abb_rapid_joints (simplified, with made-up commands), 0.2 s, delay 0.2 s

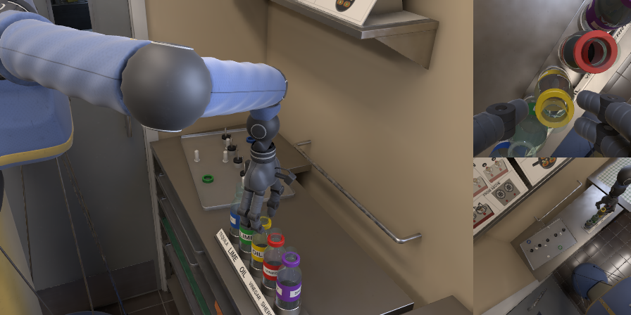R joints 108 68 -126 121 -70 -5 -72, 592 -458 189, 3 -1 -100, -84 -54 -2, 48, tips 0 -36 177, 15 35 178, -15 35 178. Torso joints 906. Base. Camera 197 -1327 919, 30 81 -50, 94 -35 0
MoveAbsJ [108.3,67.5,-125.8,120.7,-70.0,-5.3,-72.0], v10, fine, tool0;
g_MoveTo 48.5;
Set_thumb [0.0,-36.1,176.8];
Set_index [15.2,34.8,178.3];
Set_middle [-15.2,35.0,177.9];
Set_torso [905.5];
Set_base [0.0,0.0,0.0];

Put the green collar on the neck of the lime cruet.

MoveAbsJ [110.8,66.2,-122.9,123.7,-73.7,-2.4,-69.3], v200, fine, tool0;
g_MoveTo 48.2;
Set_thumb [0.0,-36.2,176.8];
Set_index [15.2,34.8,178.2];
Set_middle [-15.2,35.1,177.8];
